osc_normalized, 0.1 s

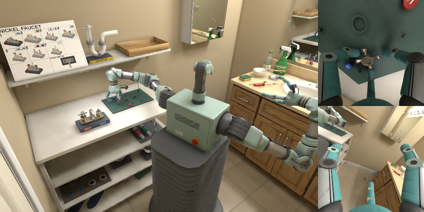R 398 -249 293, 29 95 -9, 95 -30 -4, 142, tips 0 -82 147, 71 41 147, -71 41 147. L 33 721 16, 0 0 -100, -24 -97 0, 58, tips 0 37 139, 32 -18 138, -32 -18 139. Base. Camera -793 -466 861, 63 56 -54, 66 -75 -1

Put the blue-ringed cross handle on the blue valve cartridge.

[0.000, 0.000, 0.000, 0.000, 0.000, 0.000, -1.00, 0.000, 0.000, 0.000, 0.000, 0.000, 0.000, 0.000, 0.000, 0.000, 0.000, 0.000, 0.000, 0.000, 0.000, 0.000, 0.32, 0.000, -0.013, -0.012, 0.000, 0.000, 0.000, 0.000, 0.000, 0.000, 0.000, 0.000, 0.000]
